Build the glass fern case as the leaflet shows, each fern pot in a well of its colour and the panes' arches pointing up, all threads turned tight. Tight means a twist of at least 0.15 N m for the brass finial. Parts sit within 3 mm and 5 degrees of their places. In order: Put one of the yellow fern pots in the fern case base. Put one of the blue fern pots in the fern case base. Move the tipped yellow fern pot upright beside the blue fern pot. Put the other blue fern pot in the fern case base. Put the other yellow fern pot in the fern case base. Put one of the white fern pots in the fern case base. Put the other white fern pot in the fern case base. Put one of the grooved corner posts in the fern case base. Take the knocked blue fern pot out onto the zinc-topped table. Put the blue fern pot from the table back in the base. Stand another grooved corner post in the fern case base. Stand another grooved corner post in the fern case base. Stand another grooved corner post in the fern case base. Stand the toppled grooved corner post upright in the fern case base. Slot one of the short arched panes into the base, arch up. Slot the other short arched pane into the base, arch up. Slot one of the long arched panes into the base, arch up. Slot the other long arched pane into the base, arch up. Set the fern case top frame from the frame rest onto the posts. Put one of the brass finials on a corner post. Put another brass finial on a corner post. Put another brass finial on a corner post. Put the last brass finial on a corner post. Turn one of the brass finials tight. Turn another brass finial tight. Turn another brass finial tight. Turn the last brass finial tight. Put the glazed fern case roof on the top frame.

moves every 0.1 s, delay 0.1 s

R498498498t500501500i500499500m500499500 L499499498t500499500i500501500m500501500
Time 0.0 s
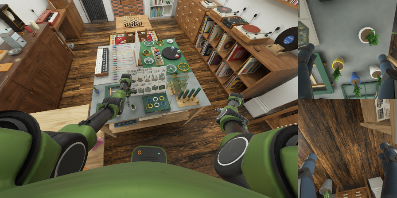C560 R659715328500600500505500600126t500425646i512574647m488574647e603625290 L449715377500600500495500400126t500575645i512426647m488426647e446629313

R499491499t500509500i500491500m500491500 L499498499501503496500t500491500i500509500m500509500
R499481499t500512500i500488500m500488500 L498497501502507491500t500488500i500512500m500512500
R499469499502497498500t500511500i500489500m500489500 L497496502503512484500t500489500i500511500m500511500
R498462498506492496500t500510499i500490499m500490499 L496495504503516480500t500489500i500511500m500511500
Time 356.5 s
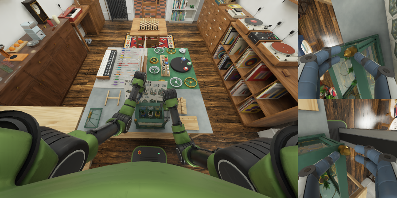C559 R531688316502579439503439421030t500476645i512523646m488523646e550655255 L472688357471579445537562569027t500523645i512479646m488478647e457643293

R500506498t500511500 L501504500t500494498i500504499m500505498
R500505498500502500500t500505498i500497499m500496499 L501504499500502501500t500497500i500502500m500504500
R501502499500511500500t500502500i500498500m500498500 L501502498500511501500t500496500i500504500m500505500
R503501498499524500500t500504499i500498499m500497499 L503501497500524500500i500503501
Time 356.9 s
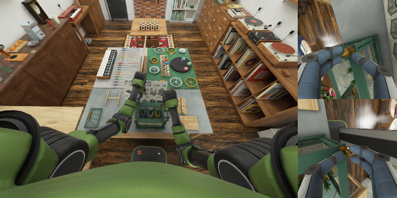C559 R531690316501579439502439421011t500485645i512514646m488514646e550655254 L473690357471579446538561569017t500517644i512482646m488483646e457643293

R506500497500543500500t500512496i500491497m500490497 L504500494500542500500t500496500i500504500m500504500
R508500495500559500500t500519491i500485494m500485494 L505499492500556500500i500504500m500500501
R509500493500569500500 L505499490500565500500t500494498i500504498m500505498
R508500491499573500500t500513494i500490496m500491496 L503499490500568500500t500487494i500510496m500511496
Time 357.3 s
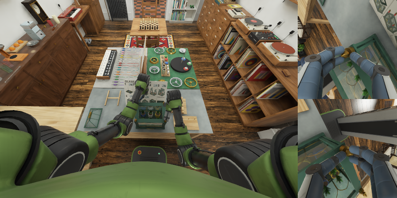C560 R531690316477579443472438426005t500489644i512512645m488510645e552655251 L474690356452579461561562550010t500513645i512486646m488487647e459645288

R506500489499574499500t500510496i500492497m500493497 L501500489500569500500
R504500488499574499500t500507497i500494498m500495498 L498500490500569500500t500491496
R502500488499574499500t500503499i500497499m500498499 L496500491500569500500t500492497i500507498m500509497
R499500488499574500500t500501500i500498500m500499500 L494500492499569500500t500491496
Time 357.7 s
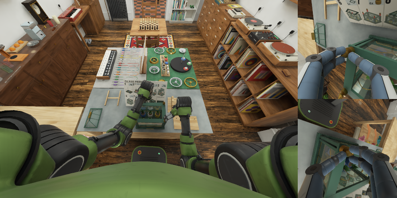C559 R532690315442579480426438473005t500489643i512512645m488510645e553656237 L474690355439579507578562492005t500510644i512488645m488488646e456650275

R497500488499573500500 L493501493499568500500t500493497i500505498m500507497
R495500489499571500500 L492501495499567501500t500497499i500502499m500504498
R494501491499569500500 L491501496500564501500t500498500i500501500m500503499
R493501493499567501500m500499499 L491501498500562501500
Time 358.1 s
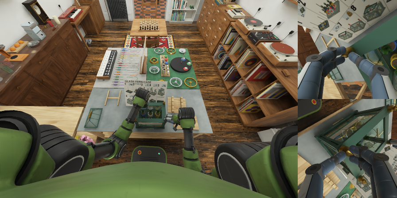C559 R533690313446579530431438537006t500489644i512512646m488510646e554653219 L473690354462579548549562439005t500511644i512489645m488488646e449655262

R492501494499565501500 L491501500500560501500
R491500496500563501500 L491501502500559501500
R491500498500562501500m500499500 L492501503500559501500
R491500500500564501500 L492501505500560501500
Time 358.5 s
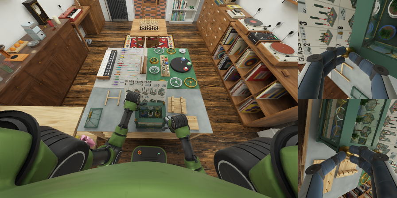C559 R532690312482579559475438575006t500489644i512512646m488511645e563650212 L472690353502578562497562422005t500511644i512490646m488488646e445656253

R491501502500566501500 L493501506500561501500
R491501504500569501500 L493502508500564501500
R492501506500571501500 L495502510500567501500t500497499
R494501508500573501500 L496502511500569501500
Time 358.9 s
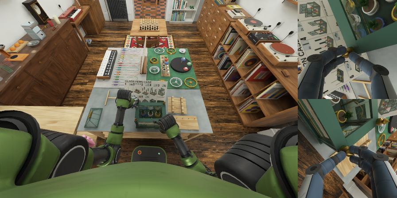C559 R530690312527578556533438571006t500488644i512512646m488511646e567653223 L470690354542579546447562442005t500512645i512490646m488489646e445656256

R495501509500574501500 L498502511500569501500
R498501510500575501500 L501502512500569500500
R500501510500575501500 L503501511501569500500
R502500510501575501500 L505501510501569500500
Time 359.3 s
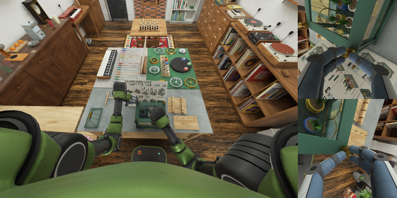C559 R529690313559579517575438523006t500489644i512512646m488511646e557656239 L470690355562579502421562497005t500512644i512489646m488488646e445653271

R505500509501575500500 L507501509501569500500
R507500508501574500500t500502499m500498499 L509501507501569501500t500496499i500502499m500504499
R508500506500570500500i500498499 L510500506501569500500
R507500503501550500500 L511500504501569500500
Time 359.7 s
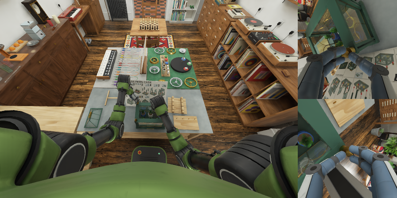C559 R529690315552579466566438458006t500488644i512512646m488511646e549655251 L470690357544579457443562554005t500511644i512489646m488488646e448648286

R505500501501528500500 L511500502501565500500
L508500500501547500500
R501500498 L505500499
hold
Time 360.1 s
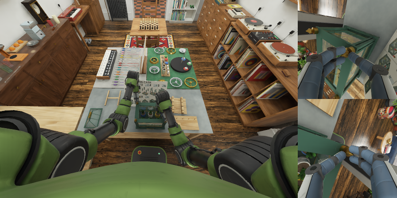C560 R529690315532579448542439433006t500488644i512512646m488511646e549655254 L471690357507579439489562578005t500510644i512488646m488489646e453643293

Lt500498499i500502499m500503499
Rt500504499i500497499m500498499
Rt500505499m500497499
R501500498t500503499i500498499m500498499 Lt500500499i500501499m500501499
R501499498t500498500i500502500m500503500 L501499499t500504500i500497500m500497500
R501498498t500492501i500507501m500508501 L501498499t500510501i500493500m500492500
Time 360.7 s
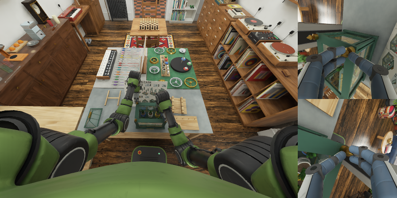C559 R529690316532579448541439433006t500488644i512512646m488511646e549655254 L472690357499579439500561579005t500510644i512488646m488489646e453643293

R501497498t500490501i500509501m500510501 L501497499500500500500t500511502i500491501m500490501
R500496498500489500500t500490502i500508501 L499496499500489500500i500492501
R497496496500470500500t500495501 L496495498500470500500i500496501
R495496494500450500500 L492496497500450500500
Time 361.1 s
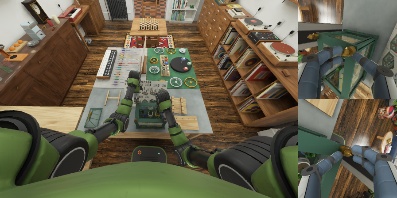C559 R529689316533579448543439434023t500480645i512519647m488519646e548655254 L472689357500579439499561579023t500521645i512480646m488481646e453643293

R494497491500436500500 L490497495500436500500
R495498490500430500500 L490499493500430499500
R497499489500428500500 L492499492500427500500
R500500489500428500500 L495499491500427500500
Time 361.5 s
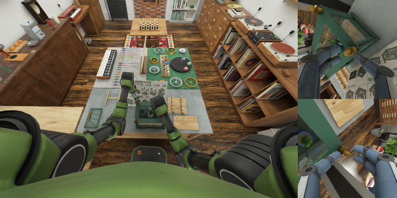C560 R529688314558579478574439472026t500478646i512521647m488521646e550656247 L470689356537579451452561563026t500522646i512479647m488479647e448647287

R502500490500427500500 L498499491500427500500
R505500491500427500500 L500500490500427500500
R506500492500427500500 L501500490500426500500
R507500493500428500500 L502500490500427500500
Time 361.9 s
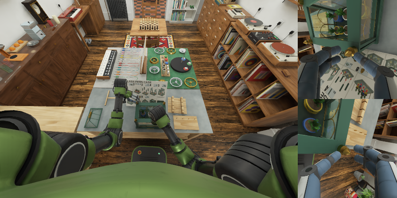C559 R529688313555579529570438536026t500478646i512521647m488521646e559655234 L470688355561579496421561506026t500522646i512479647m488479647e445653272

R508500494500429500500 L504499491500428500500
R508500496500431500500 L505500492500430499500
R508500497500433500500 L506500494500433499500
R507500499500434499500 L506500495500435499500
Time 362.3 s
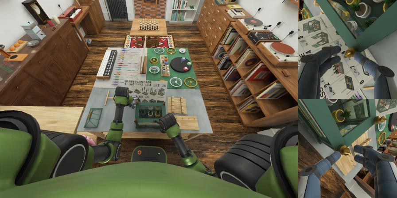C559 R530688312516579559521439576026t500478646i512521647m488521646e567652219 L470688354544579543442561446026t500522646i512479647m488479647e444655257

R507500500500435499500 L507499497500436499500
R507500502500436499500 L507500498500436500500
R506500503500436500500 L508500500500435500500
R505500505500435500500 L508500501500434499500
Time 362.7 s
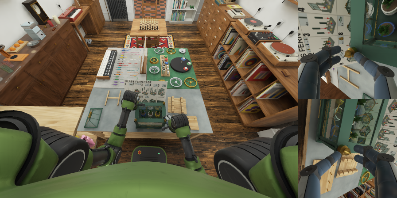C559 R532688312471579554464438570026t500478646i512521647m488521646e560651212 L472689353504579562495562422026t500522646i512479647m488479647e445656254

R505500506500432499500 L508500503500432499500
R504500508501430499500 L507500504500430499500
R502499508501428499500 L506499506500428500500
R500499508500427500500 L505499506500426500500
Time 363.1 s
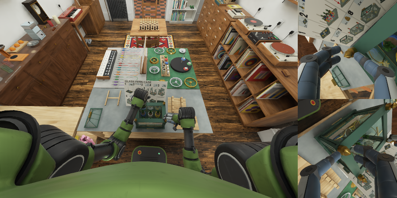C559 R533689313444579525429438533026t500478646i512521647m488521646e554654223 L473689354465579551545562435026t500522646i512479647m488479647e450654263

R498499507500427500500 L503499507501426500500
R496499507500427500500 L501499507501426499500
R494499506500427500500 L498499508501427499500
R492499505501427500500 L497499507501427499500
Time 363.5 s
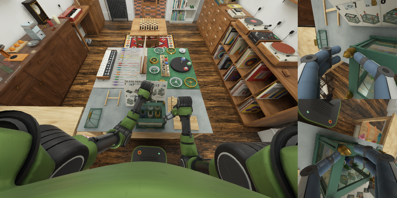C559 R532689315443578475428438469026t500478646i512521647m488521646e553656241 L474689355438578507578562490026t500522646i512479647m488479647e458649278

R491499503501429500500 L495499506501429499500
R491499502501433500500 L494499505501433500500
R493499500501449500500 L495499504501448500500
R496499500501470500500 L497499501500469500500
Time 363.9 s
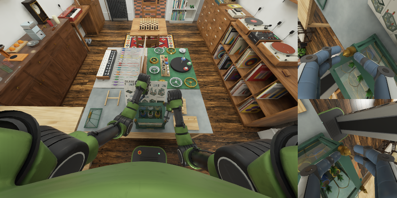C559 R531689316485578440482438424026t500478646i512521647m488521646e551655253 L473689357457579456554562557026t500522646i512479647m488479647e458644290

R499499499500488500500
hold
hold
hold
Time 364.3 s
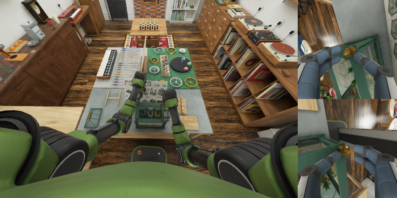C559 R531688316502579438502438421026t500478646i512521647m488521646e550655255 L473689357471579445537562569026t500522646i512479647m488479647e457643293

R500502499t500505500i500495500m500495500 L500501500t500494500i500506500m500505500
R500504499 L499503500
R500505498t500505500i500495500 L499504499t500494500i500506500m500505500
R500504498500502500500t500505500i500495500m500495500 L499504498501502500500t500494500i500506500m500505500
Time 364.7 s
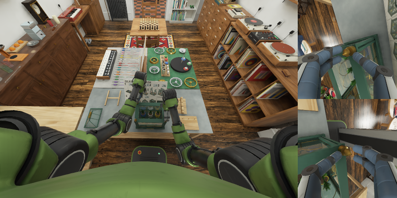C559 R531689316502578438502438422020t500481646i512518647m488518647e550655255 L473689357471579446537562569019t500518646i512482647m488482647e457643293

R501503499501511500500t500505500i500495500m500495500 L501502497500511500500t500496500m500505500
R503501498500524500500t500501500i500498500m500498500 L503501497500524500500t500494498i500505499m500505499
R506500497500543500500t500505498i500497499m500498499 L505500495500542500500t500490496i500508497m500508497
R508500495500558500500 L505500492500556500500t500490495i500508496
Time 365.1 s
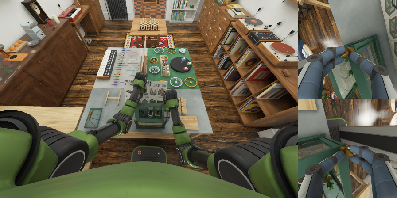C559 R531690316495579439494438421012t500485646i512514647m488514647e551655254 L473690357465579449544562565010t500513646i512487647m488486647e458643292

R509500493500569500500t500507498i500495499m500496499 L505500490500565500500t500493497i500507497
R508500491500573500500t500506498i500495498m500496499 L503500489500568500500t500497499i500504499m500505499
R506501489500574500500t500503499i500497499m500497499 L501500489500569500500i500503499
R503501489499574499500t500503499m500497499 L498500489500569500500t500496499i500504499m500505498
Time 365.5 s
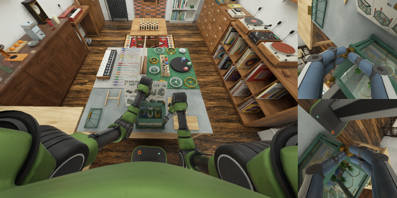C559 R532690315456579457444438445006t500489644i512511646m488513646e552656245 L474690355441579483575562523004t500509644i512490646m488487646e458647282

R501501489499574499500 L496500490499569500500t500497499i500503499
R499500489499574500500 L494501491499569501500i500502499m500504499
R497500489499573500500 L493501492499568501500t500498499m500503499
R495500490499572500500 L492501494499567501500i500501499
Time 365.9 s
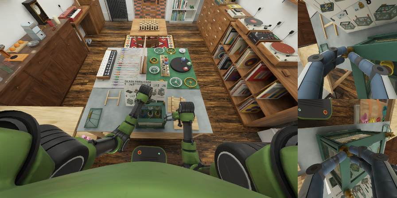C559 R533690314438579498421438497005t500490644i512511646m488513646e553655228 L474690354443579525573562470004t500510644i512490646m488487646e453653268

R493500492499569500500i500498499 L491501496499565501500t500498500
R492500493500567500500 L490501498500563500500
R492500495500565500500 L490501499500561500500t500497499i500502500m500503499
R492501497500563501500 L491501501500559501500
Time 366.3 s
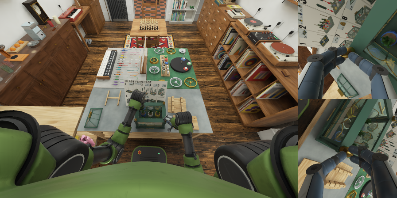C559 R532690313461579548450439561005t500489644i512511646m488512646e558651213 L472690353481579559524562425005t500511645i512490645m488488646e446656257

R492501499500563501500 L491501503500558501500
R492500501500564501500 L492501505500559501500i500501499
R492500502500566501500 L492501506500561501500t500497499m500502499
R492500504500569501500 L493501508501564501500
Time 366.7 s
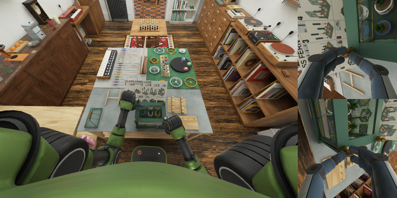C559 R531690312503579562503438579005t500489644i512511646m488512646e567651216 L471690353523579557472562427004t500511644i512491646m488488646e444656253

R493501506500572501500 L494501509501567501500i500501500
R494501507500574501500 L496501510501569501500t500496499m500503499
R496501508500575501500 L498501511501569501500
R498500509500575501500 L500501512501569501500
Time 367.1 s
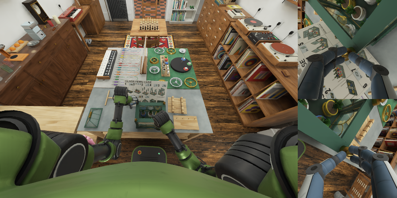C559 R529690313547579540559438552005t500489644i512511646m488512646e562655231 L470690354556578526429562466005t500511644i512491646m488488646e445655262

R500500509500575501500 L503501511501569501500
R503500509501574500500 L505501511501569501500
R505500508501574500500 L507501510501569500500i500502499
R507500507501574500500 L509501508501569500500
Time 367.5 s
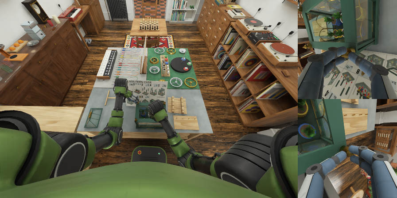C559 R529690314561579490578438489005t500489644i512511646m488512646e552656246 L470690356558579478426562528004t500510644i512490646m488487646e446651278

R508500505501570500500 L510500506501569500500
R506500503501550500500 L512500504501569500500
R504500500501527500500 L512500502501565500500t500498499
L509500500501547499500
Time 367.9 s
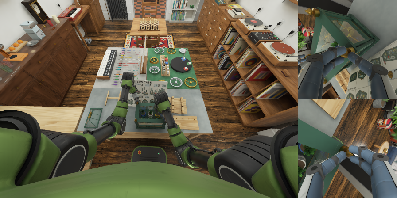C560 R529690315536579450547438437005t500489644i512511646m488512646e549655253 L470690357524579443468562572004t500510644i512490646m488487646e450645290

hold
R501500497500500499500
hold
hold
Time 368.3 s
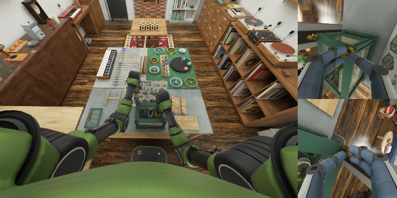C559 R529690316532579448542439433005t500489644i512511646m488512646e549655254 L471690357499579438500562579004t500510644i512490646m488487646e453643293

Lt500496499i500503499m500504499
Rt500501500i500499500m500498500 Lt500498499i500502499m500503499
R501499497t500496500i500503500m500503500 L502499499500500500500t500504501i500497500m500499500
R501498497t500491501i500508501m500507500 L502498498t500510501i500491500m500494500
Rt500489501i500510501m500509500 L502497499t500512502i500489501m500492501
R499497498500489500500t500490502m500507501 L499496499500488500500t500510501i500489501m500492500
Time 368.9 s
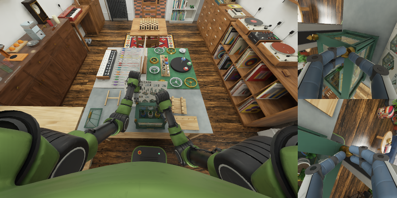C559 R529690315532579447541438433010t500486644i512513646m488514646e549655254 L472690357499579438501562579009t500513644i512488646m488486646e453643293

R497496496500470500500 L496495499500469500500i500495500m500496500
R495495494500450500500t500498500 L492496497500449500500t500502500i500498500
R494497492500436500500 L491497495501436500500
R495498490500430500500t500501500 L491499493500430500500i500501500
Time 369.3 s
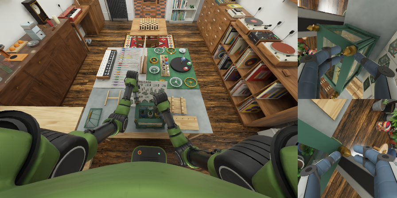C560 R529689315545579458557438446027t500477646i512521647m488521647e548655252 L471689357516579440480562576027t500523646i512478646m488479646e450644292

R497499489500428501500 L492499492500428500500
R500499489500428501500 L495499491500427500500
R503500490500427501500 L497500490500427500500
R505500491500427500500 L500500490500426500500
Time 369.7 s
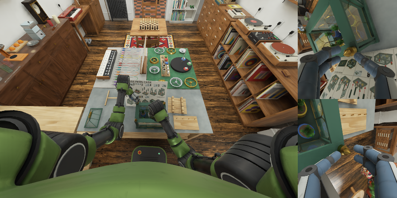C559 R529688313562579497579438496026t500478646i512521647m488521647e554656241 L470689356551579466435561545026t500523646i512479646m488479646e446650280

R506500491500427500500 L501500490500426500500
R507500493500428500500 L503499490500427500500
R507500494500429500500 L504499491500429499500
R508500496500431500500 L505500492500430499500
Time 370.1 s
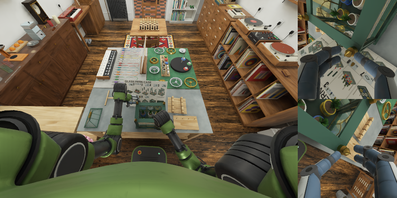C559 R530689312538579548549439562026t500478646i512521647m488521647e564654226 L470689354557579522426561473026t500523646i512479646m488479646e444655263

R508500497500433499500 L506500494500432499500
R508500499500435499500 L506500495500434499500
R507500501500435499500 L507500497500436499500
R507500502500436500500 L507500498500436499500
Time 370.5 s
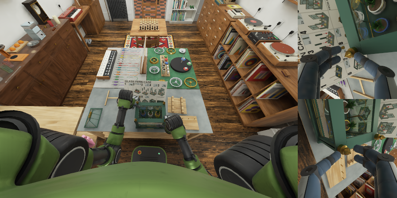C559 R531689312493579561492439578026t500478646i512521647m488521647e565651213 L471689354525579557467562429026t500523646i512479646m488479646e444656253

R506500503500435500500 L508500500500435499500
R505500505500435500500 L508500501500434499500
R504500506501432499500 L507500502500432500500
R504500507501430499500 L507499504500430500500
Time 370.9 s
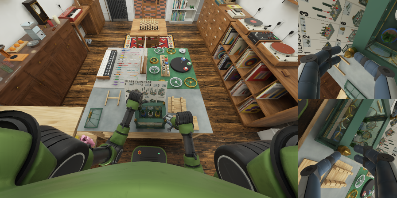C559 R532689313457579545447438558026t500478646i512521647m488521647e556652216 L472689354486578561517562423026t500523646i512479646m488479646e447655257

R502500508500428499500 L506499506500428499500
R501499508500427500500 L505499507500427499500
R498499508500427500500 L503499507500426499500
R496499507500427500500 L501499507500426499500
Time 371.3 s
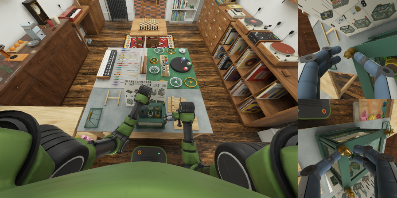C559 R533689314438579494422438493026t500478646i512521647m488521647e553655233 L474689355444578527571562467026t500523646i512479646m488479646e454652270

R494499506501427499500 L499499507501427499500
R492499505501427500500 L497499507501427500500
R491499503501429500500 L495499507501429500500
R491499502500433500500 L494499505501433500500
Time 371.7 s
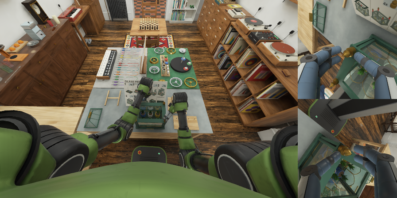C559 R532689315463579450453438437026t500478646i512521647m488521647e552656248 L474689356443579476572562531026t500523646i512479646m488479646e459646285

R493499500500449500500 L495499504501448499500
R496499500500470500500 L497499501501469499500
hold
hold
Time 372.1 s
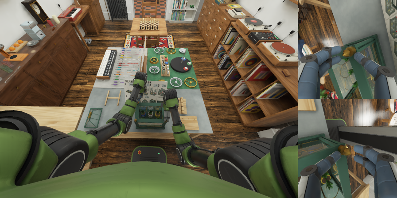C560 R531689316500578438500438422026t500478646i512521647m488521647e550655254 L473689357469579447539562569026t500523646i512479646m488479646e457643292

hold
hold
hold
Rt500502500i500499500m500499500 Lt500499500
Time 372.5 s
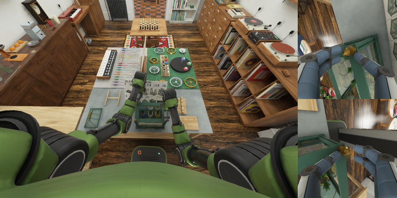C559 R530689316502578438502438422026t500478646i512521647m488521647e550655255 L473689357471579446537561570026t500523646i512479646m488479646e457643293

R499501499t500506500i500495500m500494500 L499501499t500495500i500508500m500504500
R500503498 L499503499i500509500
R500504498t500506500i500495500m500494500 L499504498t500495500i500504500m500504500
R500504498501501500500t500505500i500495500m500495500 L500504498499502500500t500495500i500504500m500505500
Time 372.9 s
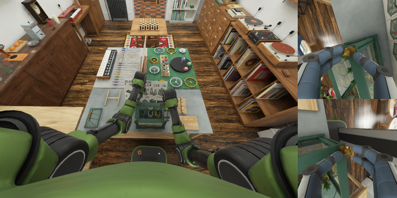C559 R531689316502578438502438422018t500482646i512518647m488517647e550655255 L473689357471579446537561570019t500519646i512484646m488481646e457643292

R501503499501511500500t500502500i500498500m500499500 L501502498500511500500t500495500
R503502498500524500500t500506498i500496499m500495499 L503501497500524500500m500505500
R506501496500543500500t500510496i500493497m500492497 L504500495500542500500t500497499i500503499m500502499
R508500495500558500500 L505500492500556500500t500496498i500504498m500503498
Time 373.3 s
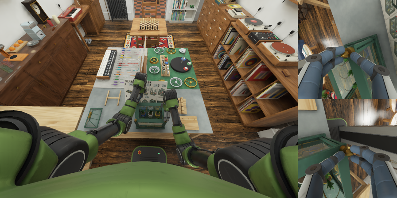C559 R531690316495579439494439421010t500487645i512514647m488513647e551655254 L473691357466579449544561565011t500514646i512486647m488485647e458643291

R509500492500569500500i500494498 L505500490500565500500t500494497i500505498m500504498
R508500491499573500500t500503499i500497499m500499499 L503500490500568500500i500505498m500504499
R506501489499574500500 L501500489500569500500t500495499i500505499
R504501488499574500500 L498500490500570500500t500495499i500505499m500505499
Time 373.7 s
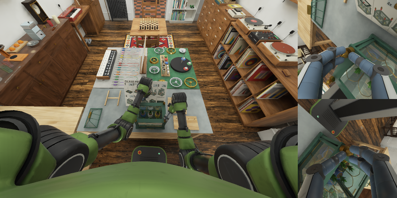C560 R532690315456579457444438444005t500489644i512513646m488509646e552656245 L474690355441579482575561523006t500511644i512488646m488487646e458647282

R501501487499574500500 L496500490500570500500i500506498
R499500487499574500500 L494501491500570501500t500494498m500506498
R497500488499573500500m500498500 L493501493500568501500t500493497i500506498
R494500489499572500500 L491501494499567501500t500492497i500507498m500507498
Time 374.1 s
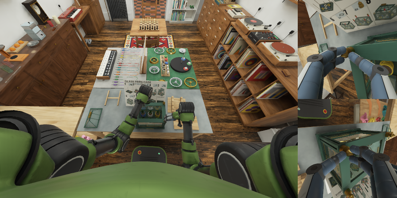C559 R533690314438578499422438497005t500489644i512513646m488510645e553655228 L474690354444579525573562470005t500511644i512489646m488487646e453653268

R493500491499569501500 L491501496499565501500t500493498i500506498m500506498
R492500492499567501500 L490501498499563501500t500494498
R491500494499565501500 L491501500500561501500t500495498i500505498m500505498
R490501496499563501500 L491501502500559500500t500496498i500504498m500504498
